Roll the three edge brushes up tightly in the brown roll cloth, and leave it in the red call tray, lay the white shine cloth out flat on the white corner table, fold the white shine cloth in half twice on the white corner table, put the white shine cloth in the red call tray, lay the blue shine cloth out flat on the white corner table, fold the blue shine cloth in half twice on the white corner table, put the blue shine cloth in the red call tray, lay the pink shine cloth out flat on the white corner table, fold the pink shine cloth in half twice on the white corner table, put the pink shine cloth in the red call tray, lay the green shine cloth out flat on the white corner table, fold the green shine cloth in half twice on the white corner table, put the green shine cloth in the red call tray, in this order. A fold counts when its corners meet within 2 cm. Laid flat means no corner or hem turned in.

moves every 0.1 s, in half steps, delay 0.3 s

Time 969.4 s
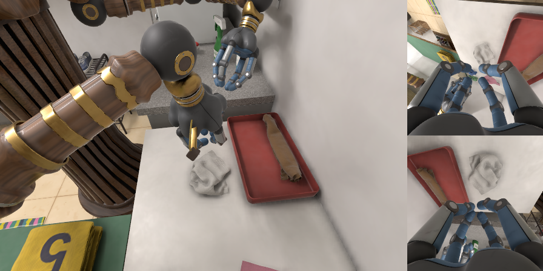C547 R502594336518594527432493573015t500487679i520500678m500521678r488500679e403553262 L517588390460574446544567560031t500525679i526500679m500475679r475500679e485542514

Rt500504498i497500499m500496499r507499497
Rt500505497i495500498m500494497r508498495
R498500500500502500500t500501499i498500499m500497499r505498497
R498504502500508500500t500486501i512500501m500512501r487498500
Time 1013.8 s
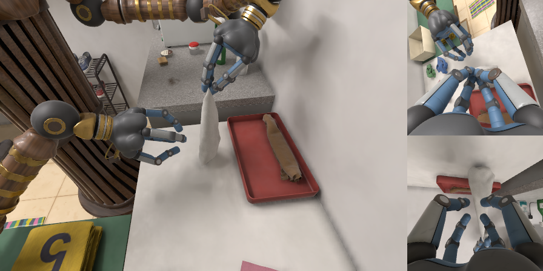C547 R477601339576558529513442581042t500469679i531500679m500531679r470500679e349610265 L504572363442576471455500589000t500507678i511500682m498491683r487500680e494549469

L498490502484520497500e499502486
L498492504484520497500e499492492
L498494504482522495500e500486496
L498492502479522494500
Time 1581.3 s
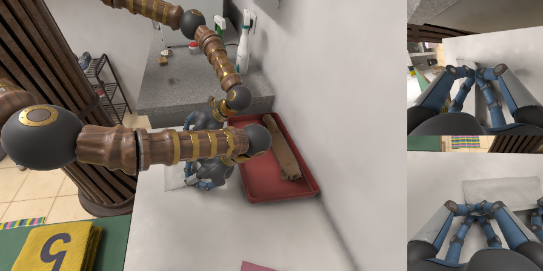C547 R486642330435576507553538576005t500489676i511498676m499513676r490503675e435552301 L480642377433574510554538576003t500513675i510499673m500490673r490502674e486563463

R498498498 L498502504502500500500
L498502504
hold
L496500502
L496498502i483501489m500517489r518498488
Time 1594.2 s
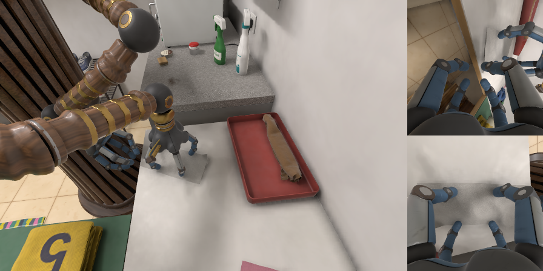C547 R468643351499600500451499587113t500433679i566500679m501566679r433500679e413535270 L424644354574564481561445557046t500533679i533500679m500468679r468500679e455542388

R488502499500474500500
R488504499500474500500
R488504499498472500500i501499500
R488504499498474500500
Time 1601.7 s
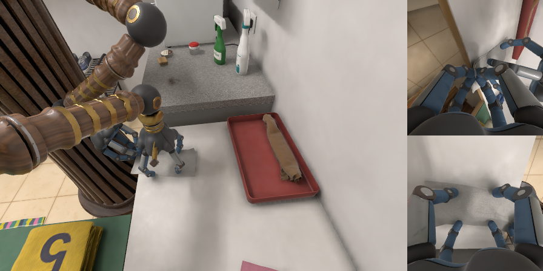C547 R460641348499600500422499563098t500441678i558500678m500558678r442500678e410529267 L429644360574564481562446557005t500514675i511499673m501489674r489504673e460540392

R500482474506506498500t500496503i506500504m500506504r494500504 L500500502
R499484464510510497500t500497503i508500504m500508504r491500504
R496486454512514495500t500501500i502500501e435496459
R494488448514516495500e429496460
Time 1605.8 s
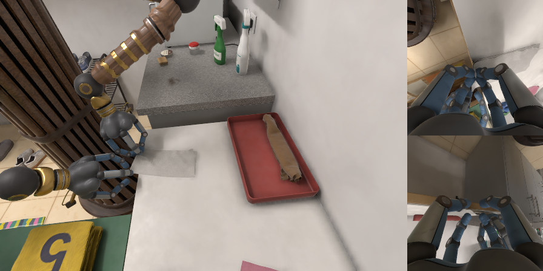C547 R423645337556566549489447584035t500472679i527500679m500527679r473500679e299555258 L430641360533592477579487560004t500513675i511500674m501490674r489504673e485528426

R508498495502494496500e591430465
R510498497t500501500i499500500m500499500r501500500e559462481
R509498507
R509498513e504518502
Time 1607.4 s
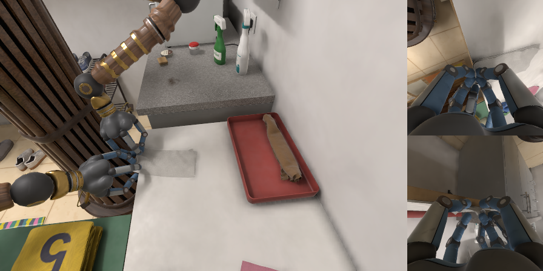C547 R430644341553562558477445580034t500473679i527500679m500527679r473500679e318548250 L430641360533592477579487560004t500513675i511500674m501490674r489504673e485528426

Ri496500500m500496500
Rt500504499i494500498m500495498r505500498
Rt500508496i488500494m500488494r512500494
Rt500509495i487500493m500487493r513500493
Rt500505498i493500497m500493497r507500497
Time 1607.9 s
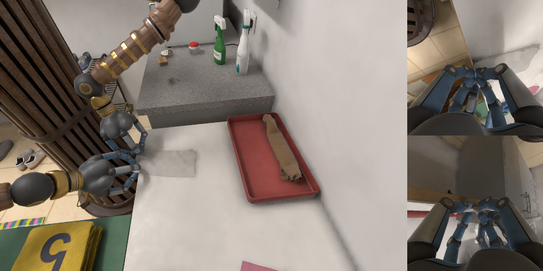C547 R430644341553562558477445580025t500478679i523500679m500523679r478500679e318548250 L430641360533592477579487560004t500513675i511500674m501490674r489504673e485528426

Rt500500501i499500500m500499500r501500500
Rt500503499i495501498m500495498r505500498
Rt500510494i486501492m500485492r515500492
Rt500515491i479501487m500479487r521500487
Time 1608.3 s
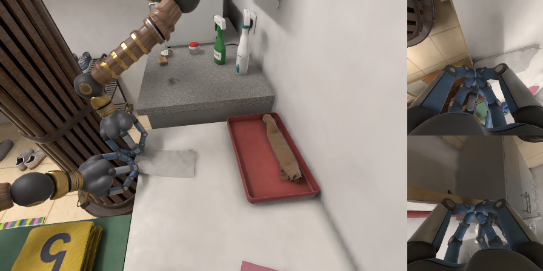C547 R430644341553562558477445580011t500485676i514499675m500515675r486500675e318548250 L430641360533592477579487560004t500513675i511500674m501490674r489504673e485528426

R500496504
hold
Rm500479487
R500498504
Rr521499487
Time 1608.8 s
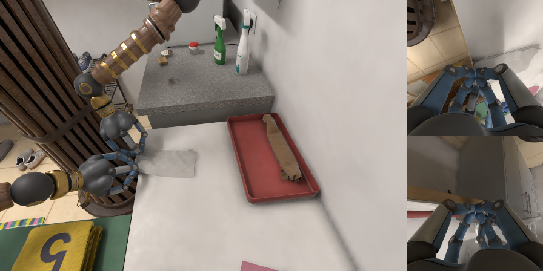C547 R430644341553562558477445580007t500487675i511498674m500514675r487501675e318548250 L430641360533592477579487560004t500513675i511500674m501490674r489504673e485528426

R500498504
hold
hold
hold
hold
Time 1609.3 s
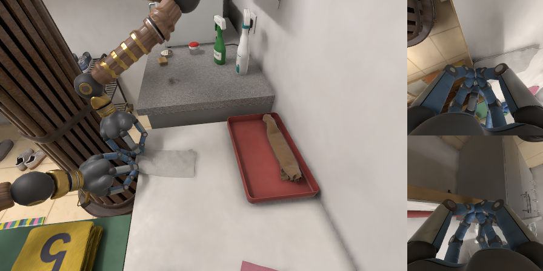C547 R430644342553562558477445580007t500487675i511497674m501514675r487501675e317549250 L430641360533592477579487560004t500513675i511500674m501490674r489504673e485528426

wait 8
R500498504
hold
hold
R500496504502504504500 L502496502
R504492502505510510500 L504494504498500498500
R506490502505516514500 L508492503498498498500
R508488501507520515500 L510490503498498500500
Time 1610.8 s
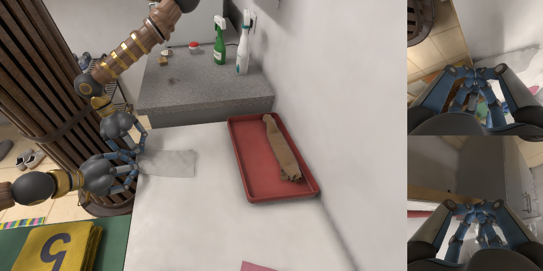C547 R430644342553562558477444580007t500487675i511497674m501513675r487501675e317550251 L430641360533592477579487560004t500513675i511500674m501490674r489504673e485528426

R510486501507522517500 L510488503496498500500e505484510
R512486499508522521500 L512488503496496498500e505486508
R514484499510522521500 L514486503496496498500
R514482499510524521500 L516486505496496498500
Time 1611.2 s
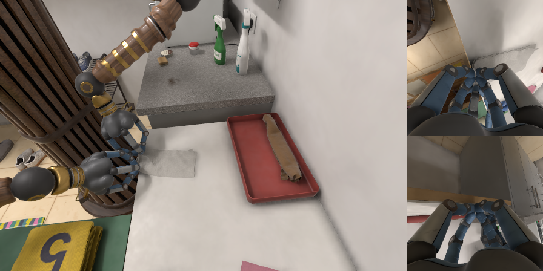C547 R432642341553564555494438579006t500487675i511497674m502513675r487501675e310559256 L433640360533591476578488561004t500513675i511500674m501490674r489504674e486526428

R514482499508522519500 L516486505t500488493
R516482497506520520500i482503488 L514484503498498500500
R516482497504518520500 L516484503498498502500i482501488m499519487
R516482499502518520500 L518484505498498504500
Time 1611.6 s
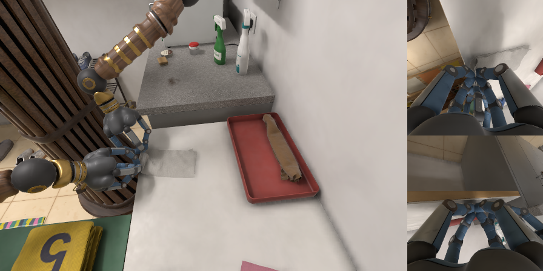C547 R435639341552569550518434573006t500487675i511497674m502513675r487502675e309567259 L436637360535590474577489563004t500513675i511499674m501489674r489503674e487524431

R518480499502516520500 L518482505498500506500t500488493
R518478499502514520500 L518480505499500508500
R520478498502512522500 L520480504499500510500i481501488r519497488
R522478498502510522500 L522480502499502512500m499520487
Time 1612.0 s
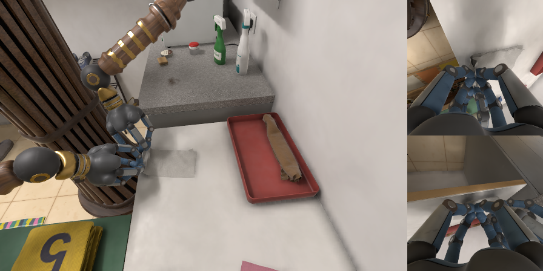C547 R439635340547575546538436567006t500487675i511497674m502513675r487502675e316570259 L440634360533590473576491564004t500513675i511499674m501489674r489503674e489521437

R522478498500508520500 L522480502499502512500
R522480498500506520500 L522480504497502512500e507470544
R522480498498504520500 L522478504497500512500t500487492e508472546
R524480498496504520500 L522478504499500514500i481502487r520497487e506476544
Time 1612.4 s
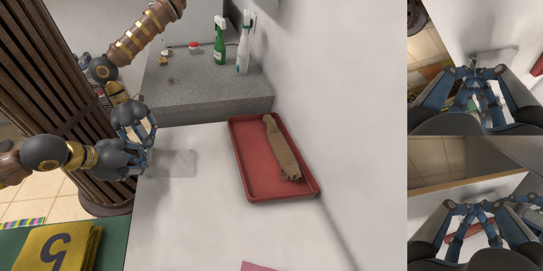C547 R443631339538582543554442561006t500488675i511497674m503513675r487502675e329568255 L445630360526592472577498564004t500512675i511498674m501489675r489503674e491516446

R526480498496502520500 L524480504499500516500
R528480498496500522500 L528480504497500516500m500521486
R528480498496500522500m497480487 L528478504497500516500
R528480498496500522500 L526478504499502516500
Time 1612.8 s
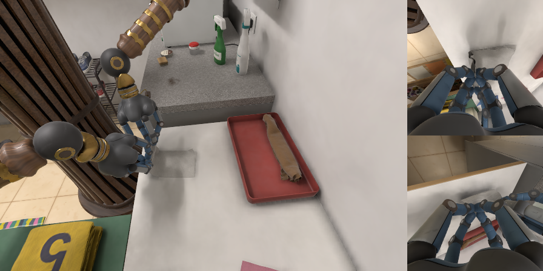C547 R448627339527587541565452560006t500488675i511497674m503513675r487502675e345562252 L449626359517594471577506563004t500512675i511498674m500489675r489502675e492510455

R526482498498498520500 L524480502499502516500
R522482498497498516500 L520482502499500514500
R518486499497498512500 L516486503499500510500
R512490499497498510500 L512490505498500506500e499492514
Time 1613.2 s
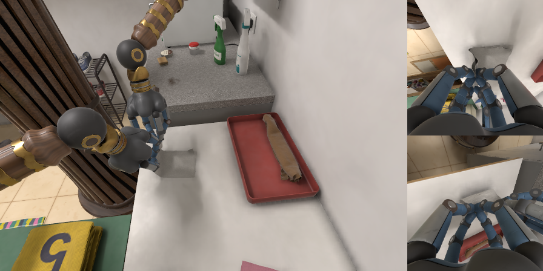C547 R454623338511591539572465560006t500488675i511497674m503513675r488502675e362556251 L455622359505595470576516563004t500512675i511498674m500489675r489502675e493506464

R506494500 L506492504
L500496504500500502500
R498500500500500500500
R498500500
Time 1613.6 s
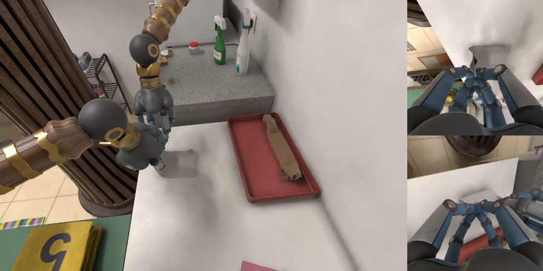C547 R457620338502593538574473562006t500488675i511497674m503513674r488502675e370552252 L459619359499595469575521563004t500512675i511498674m500489675r489502675e493504467

hold
hold
hold
Le503526510
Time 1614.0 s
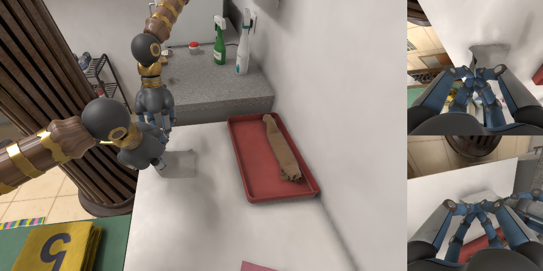C547 R457620338502593538574473561006t500488675i511497674m503513674r488502675e370553252 L459619359498595469575522563004t500512675i511498674m500489675r489502675e493504467

Le506550520
Le506556524
Le504560522
Le504566522
Le500566520
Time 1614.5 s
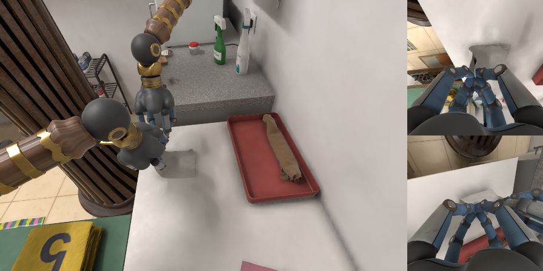C547 R457620338502593538574473561006t500488675i511497674m503513674r488502675e370553252 L459619359498595469575522563004t500512675i511498674m500489675r489502675e494512471

Le499550518
hold
hold
hold
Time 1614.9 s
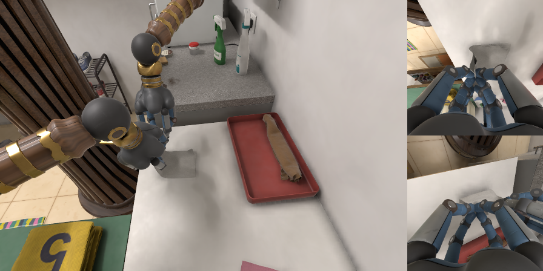C547 R457621338502593538574473561006t500488675i511497674m503513674r488502675e370553252 L458619359498595469575522563004t500512675i511498674m500489675r489502675e494525475

hold
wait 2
R506502500498500504500 L504502506500500504500
R512504499499498508500 L512506505503500508500
R520508498499498510500 L520508504503500510500
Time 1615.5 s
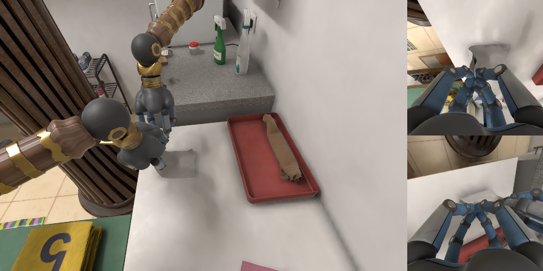C547 R457620338502593538574473561006t500488675i511497674m503513674r488502675e370553252 L458619359498595469575522563004t500512675i511498674m500489675r489502675e494525475

R524510496499500512500 L522510504503500514500
R526512496499500514500 L524512504503500516500
R528514496497498516500 L528514504503500516500
R528516496497498516500 L531516506503500518500
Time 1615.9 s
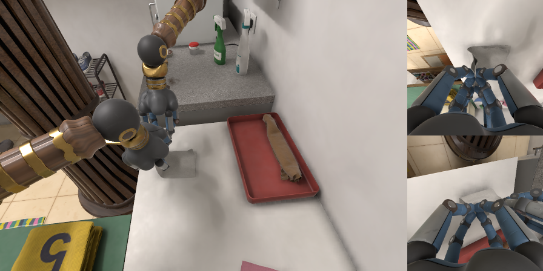C547 R460622338496593538576478561005t500488675i511497674m503513674r488502675e377552254 L462621359492595470573525563004t500512675i511498674m500489675r489502675e494527477

R530516496497498516500 L531518506503498518500
R528516496499500516500 L529518506503498516500
R528516494499500516500 L529516506503500516500
R528518494499500516500t500512492 L529518506503500516500
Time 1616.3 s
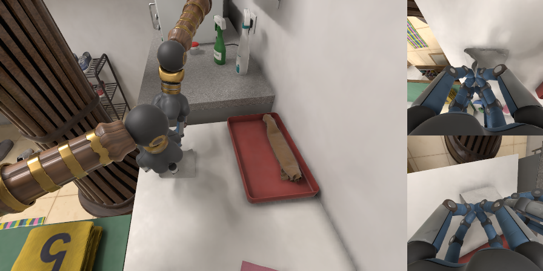C547 R466625337484591537578488562005t500488675i511497674m503513674r488502675e389552259 L467624358480594472569533564004t500512675i511498674m500489675r489502675e493534479

R528520496499498516500e555498532 L529522506503500516500
R528524496497498516500e557498536 L531526506503500518500
R530526494497500516500e559504541 L531528506503502518500
R528526494499500514500e554510542 L528528504503502516500
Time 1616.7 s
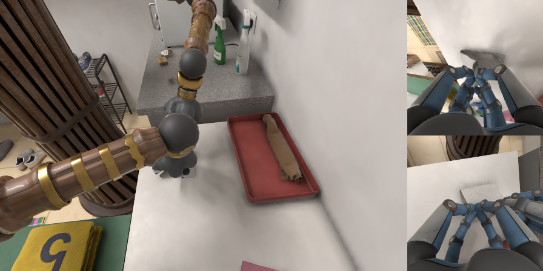C547 R472629337472588538579498562005t500488675i512497674m504513674r488502675e400553265 L473628358469591474565540565004t500512675i511497674m500489675r489502675e492541478

R526522494499500512500e547508540 L524524504503500514500
R518516495499500510500e537506533 L518518505503500510500
R510510495498498506500e526504524 L511512507500500506500
R504506496e517502515 L504506506
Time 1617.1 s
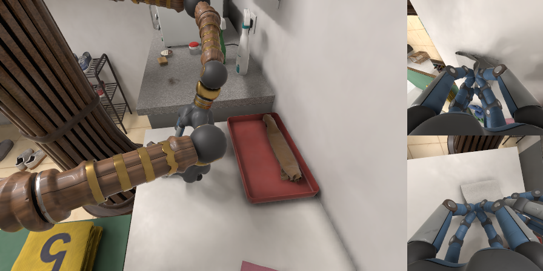C547 R478635337462584538578508562005t500488675i512497674m504513674r488502675e410555273 L479634358457587476560547565004t500512675i511498674m500489675r489502675e491548474

Re509498507
R500498496
hold
L500500506
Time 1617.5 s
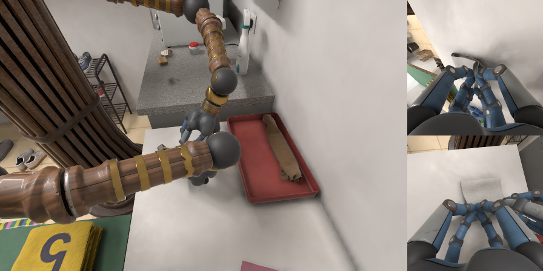C547 R480637337458582538578511562005t500488675i512497674m504513674r488502675e413555276 L482637358453585476557550565004t500512675i511498674m500489675r489502675e490550473

R500498496500500500500
hold
hold
R500502494 L500502506502500502500
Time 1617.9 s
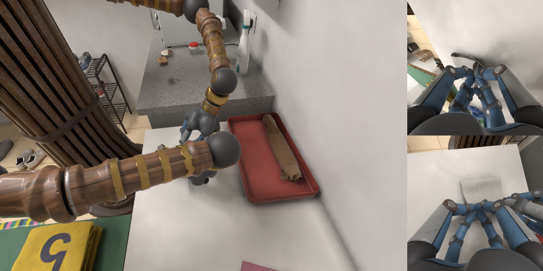C547 R480637337458582538578511562005t500488675i512497674m504513674r488502675e413555276 L482637358454585476557550565004t500512675i511498674m500489675r489502675e490550473

R504506494500500502500 L502506506502500504500
R506508494 L504510504502500504500
R507510493500500502500 L506512504502500506500
R507510493498500502500 L508512505
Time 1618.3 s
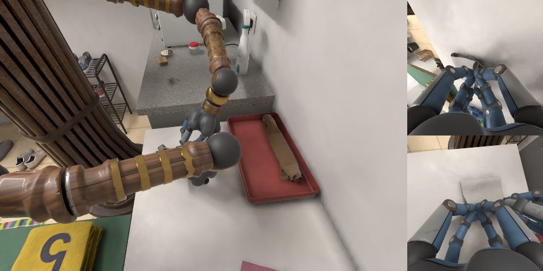C547 R480638337457582538578512562005t500488675i512497674m504513674r488502675e414556277 L482637358452585477557550565004t500512675i511498674m500489675r489502675e490551473

R507510493498500502500 L508510505500502504500
R509508493 L510510505500502504500e499506482
R512506495 L510508505502500504500
R512504495 L513506507
